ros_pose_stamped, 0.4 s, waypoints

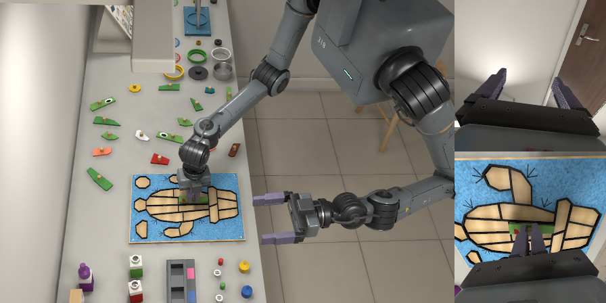R 443 -61 37, 0 0 -100, -99 16 0, 11. L 428 296 399, 97 -26 -3, 26 97 0, 94. Base. Camera 875 893 1470, -32 -57 -75, -91 40 8
right_pose: {position: {x: 0.4433, y: -0.0612, z: 0.0368}, orientation: {x: 0.646, y: -0.763, z: -0.001, w: 0.002}}
right_gripper: {position: 0.0107}
left_pose: {position: {x: 0.4276, y: 0.2958, z: 0.3986}, orientation: {x: 0.092, y: 0.713, z: -0.092, w: 0.690}}
left_gripper: {position: 0.0940}
base: {forward: 0.0000, left: 0.0000, turn_left: 0.000}

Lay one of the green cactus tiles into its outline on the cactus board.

right_pose: {position: {x: 0.4432, y: -0.0602, z: 0.0292}, orientation: {x: 0.646, y: -0.763, z: -0.001, w: 0.001}}
right_gripper: {position: 0.0003}
left_pose: {position: {x: 0.4277, y: 0.2958, z: 0.3987}, orientation: {x: 0.092, y: 0.713, z: -0.092, w: 0.690}}
